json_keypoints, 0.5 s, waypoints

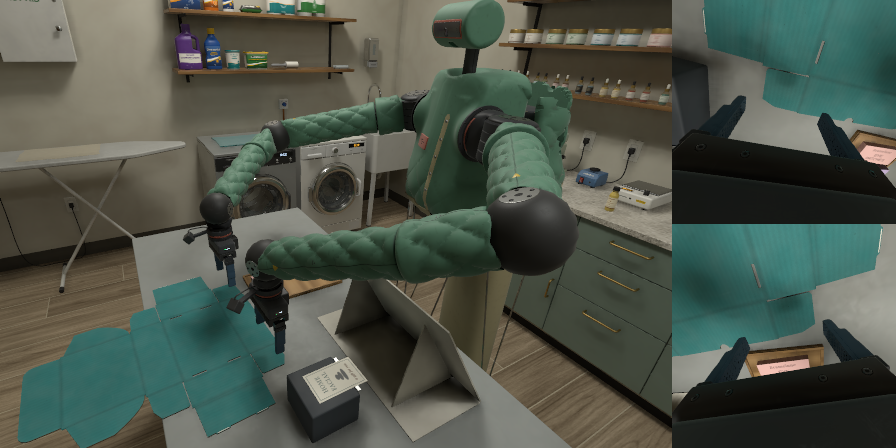R 814 46 76, -2 6 -100, 29 -96 -6, 101. L 721 341 84, 1 -6 -100, 29 -95 6, 99. Base. Camera 782 1048 715, -26 -86 -44, -96 28 3
{"right": {"points": [816.0, 39.3, 195.6, 796.6, 104.2, 79.5, 831.1, -11.5, 72.0]}, "left": {"points": [719.7, 347.3, 204.0, 738.5, 283.7, 87.6, 703.7, 397.3, 80.7]}, "base": [0.0, 0.0, 0.000]}

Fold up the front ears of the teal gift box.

{"right": {"points": [815.5, 40.1, 193.9, 796.2, 105.2, 77.9, 830.8, -10.5, 70.3]}, "left": {"points": [722.4, 347.9, 192.9, 741.8, 284.4, 76.6, 707.4, 398.1, 69.7]}}
